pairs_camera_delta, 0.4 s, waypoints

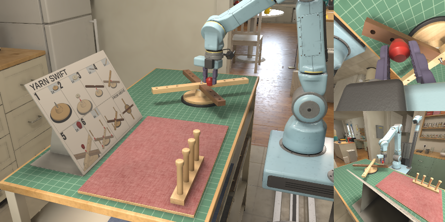R 177 -115 1271, 2 92 40, -80 -23 56, 28. Base. Camera 551, -2 -92 -40

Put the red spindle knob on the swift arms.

position x=-10 y=-48 z=+128 rotation rx=+0.1 ry=-18.5 rz=-8.4 grip=-11 | base forward=+0 left=+0 turn_left=+0.0
